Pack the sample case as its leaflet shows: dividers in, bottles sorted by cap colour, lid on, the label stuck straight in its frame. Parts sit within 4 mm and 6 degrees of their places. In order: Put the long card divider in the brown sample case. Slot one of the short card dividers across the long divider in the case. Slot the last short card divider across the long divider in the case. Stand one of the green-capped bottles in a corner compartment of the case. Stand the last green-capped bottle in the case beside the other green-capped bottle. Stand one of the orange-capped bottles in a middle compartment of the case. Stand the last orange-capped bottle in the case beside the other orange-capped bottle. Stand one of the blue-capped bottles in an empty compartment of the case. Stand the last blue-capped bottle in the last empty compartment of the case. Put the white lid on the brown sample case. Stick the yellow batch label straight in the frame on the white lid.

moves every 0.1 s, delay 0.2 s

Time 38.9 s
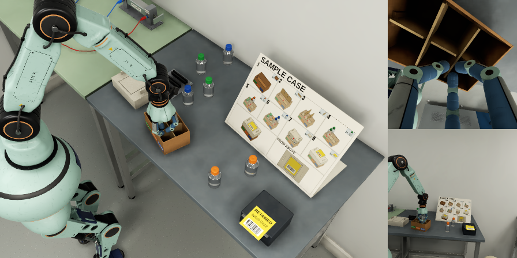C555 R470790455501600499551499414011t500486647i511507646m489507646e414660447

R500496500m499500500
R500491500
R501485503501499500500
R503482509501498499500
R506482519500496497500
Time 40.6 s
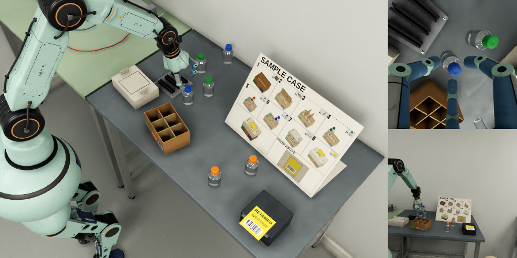C555 R489778508525596512580487441042t500471647i525514646m475515647e414665463

R518499548504489493500
R516499543504490494500
R513499537504491495500
R509500525503494496500
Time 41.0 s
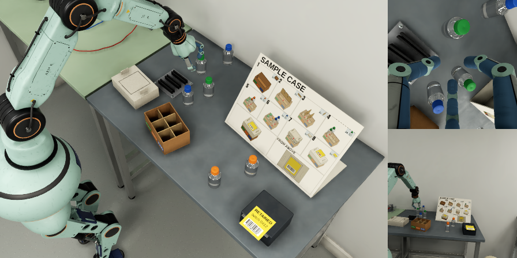C555 R497778530531592522587481455042t500471647i525514646m475515647e418671471

R506500516502496497500
R503500508
R501499502
hold
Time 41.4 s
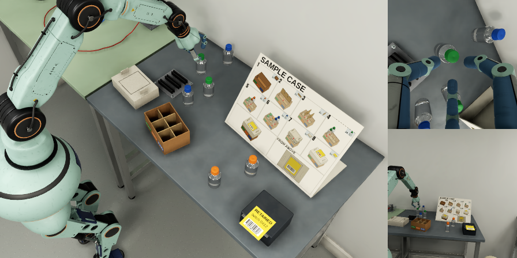C555 R500778541534590527590478462042t500471647i525514646m475515647e420676476

hold
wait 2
R501501501
R502502502
R502503503
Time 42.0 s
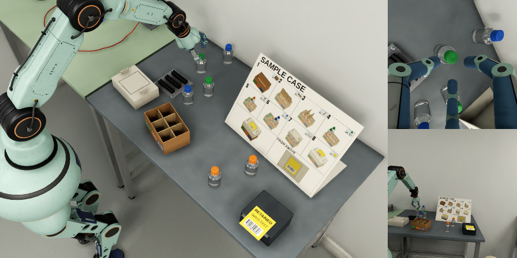C555 R500777541534590528590478462042t500471647i525514646m475515647e421676476

R503504503
R505505504
R505506505
R504507505
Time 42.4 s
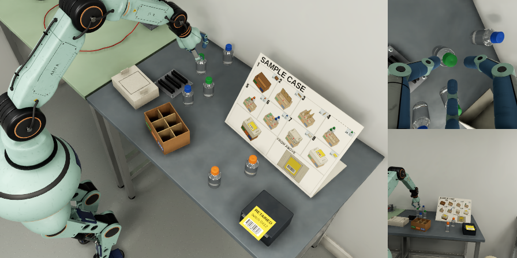C555 R502779542534590528590478462042t500471647i525514646m475515647e422678477

R504509504
R503511503
R502512502
R501512501
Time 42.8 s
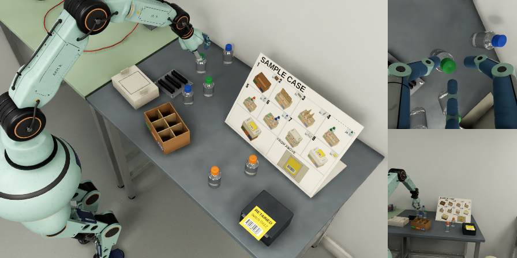C555 R503783544534590528590478462042t500471647i525514646m475515647e424682479

R500510500
R500508499
R500506500
hold
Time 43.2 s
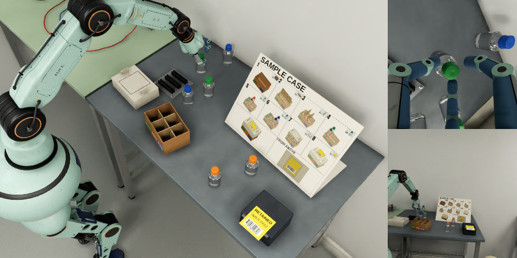C555 R504787544534590528590478462042t500471647i525514646m475515647e425684480

hold
Rt500507500i495497500m505497500
Rt500513500i490494500m510494500
Ri490494500m510494500
Rt500503499i496498499m504497499
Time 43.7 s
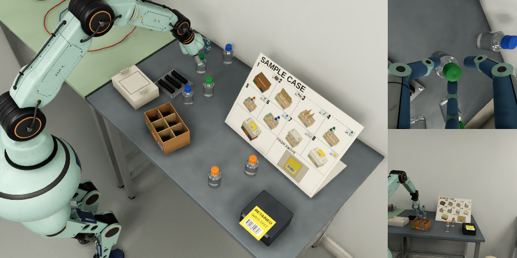C555 R504788544534590528590478462040t500472647i524514646m475514647e426685480

Rt500507496i491495495m510494495
Rt500513493i483490490m517489490
Rt500514493
Rm514489491
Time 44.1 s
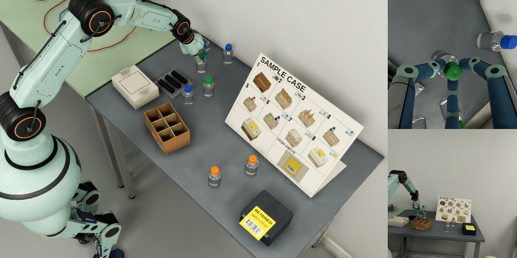C555 R504788544534590528590478462023t500481646i517510646m483511646e425684480

Ri486492492
hold
Ri485491492
R500500500t500514493i485491491m514488491
R500497500
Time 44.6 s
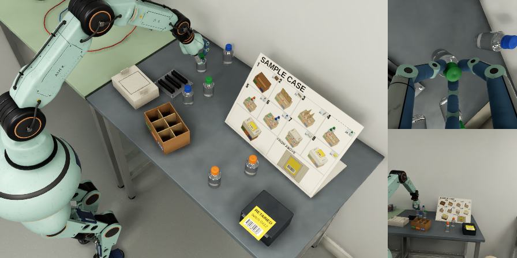C555 R504788544534590528590478462021t500481646i516509645m485511645e425684480

R500492499t500515493i484491491m515487491
R497484495500501500500m515487490
R493478489500502501500m516487490
R488472482499502502500t500516492
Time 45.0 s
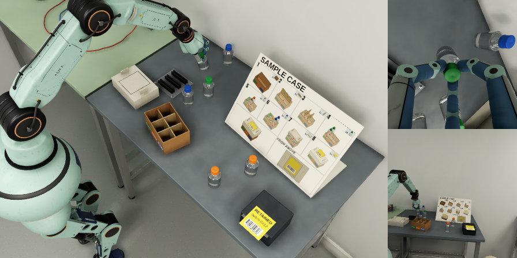C555 R503786544534590528590478462020t500481646i514508644m484510645e425684480

R485469475498503502500
R482468469498504503500
R479469466497504504500
R477473464497504504500m516486489
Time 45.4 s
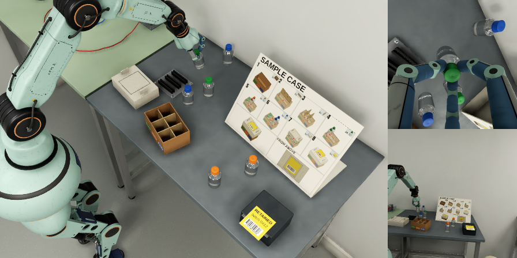C555 R497772533532591524588480457020t500481646i514508644m484510645e417671471

R476478462497504504500
R475484460497504504500i486491492
R475488458497504504500
R474492456497504504500
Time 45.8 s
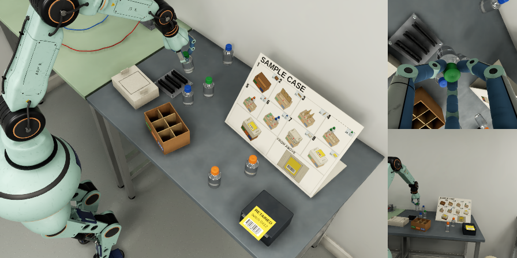C555 R488763518529594520587483454020t500481646i514508644m484509645e409662463

R473495456497504504500
R473499456497504504500
R474503456497504505500
R474507457498504505500i487491492m516485489
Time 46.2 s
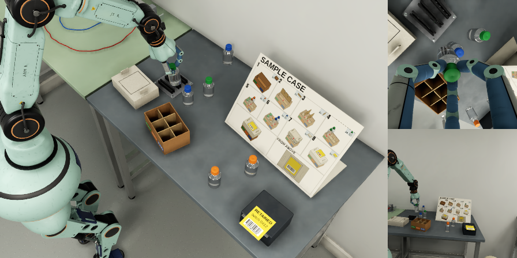C555 R475760497525596514584486448020t500481646i514508644m484509645e396653451

R475510458498504504500
R477511462497504504500
R481511468498504503500
R486508477498503502500
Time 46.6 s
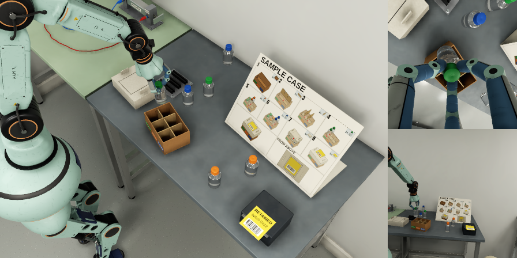C555 R466763480520597511582489444020t500481646i514508644m484509645e389650446

R491505486499501502500
R496502494i488490493
R499501498
hold
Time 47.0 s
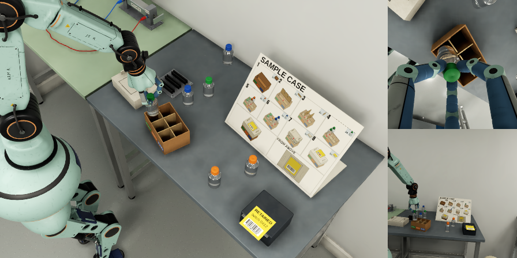C555 R460766471518598509581491442020t500481646i514508644m483509645e386649443

hold
R501501500
R502502500i488492493m515485490
R502505500499501501500
R501508499
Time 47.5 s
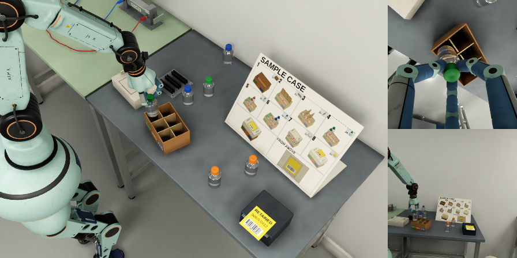C555 R460767471517598509581491442020t500481646i514507645m484509645e386649443

R501512500
R501516500
R501520500
R501523500
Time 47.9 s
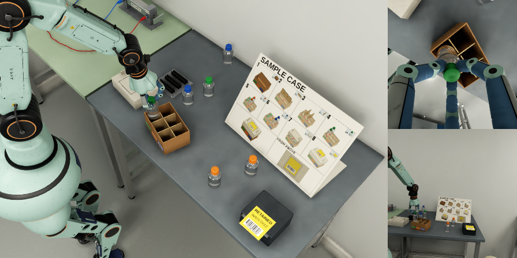C555 R461771471516598508580491441020t500481646i514507645m483508645e391650445

R500523500
R499523500
R500518499i489492493m515484489
R500513499
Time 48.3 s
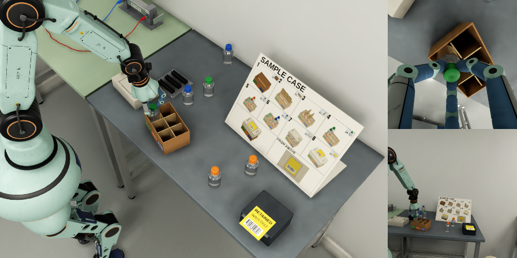C555 R461780471516598508580491441020t500481646i514507645m483508645e396652447

R500508500
R500504501t500512494i492494495m513489492
Rt500504498i497498499m505496498
Rt500499500i501501500m499501500
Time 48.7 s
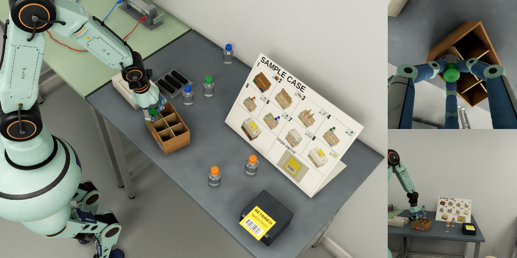C555 R461786471516598508581491441020t500481646i514507644m483508645e401654449

Rt500497500i503502500m497502500
hold
hold
hold
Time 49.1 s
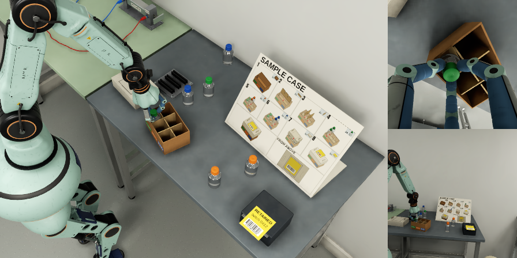C555 R461786471517598508581491441024t500479646i516508645m481509646e401654449

hold
R500496500
R500491500m501500500
R502486501
